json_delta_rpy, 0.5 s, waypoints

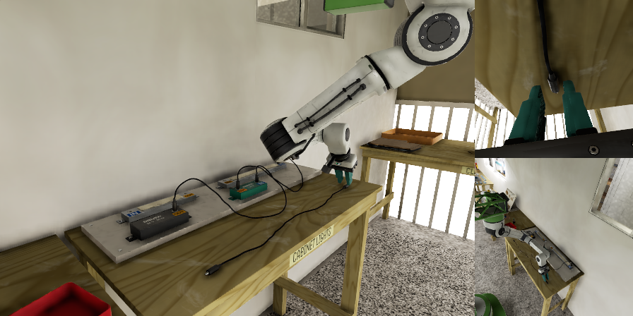R 579 -375 38, -3 -50 -87, 100 -7 0, 24. Base. Camera 245 740 416, 59 -77 -26, -79 -61 0

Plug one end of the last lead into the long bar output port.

{"arm": {"position": {"x": -1.4, "y": -11.0, "z": -20.3}, "rotation": {"roll": 0.0, "pitch": -0.1, "yaw": 0.0}}, "base": {"forward": 0.1, "left": -0.1, "turn_left": 0.0}}
